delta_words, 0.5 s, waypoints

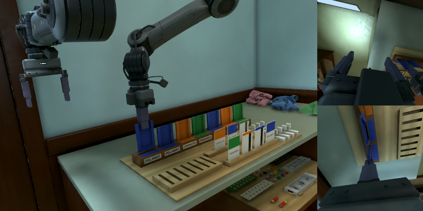R -70 213 742, 0 100 0, 57 0 -82, 1. L -340 90 677, 0 100 0, 82 0 57, 94. Base. Camera 349, -2 20 98, 100 9 0

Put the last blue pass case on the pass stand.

R down 5 tipaway 0 close 1 L right 0 B500500500
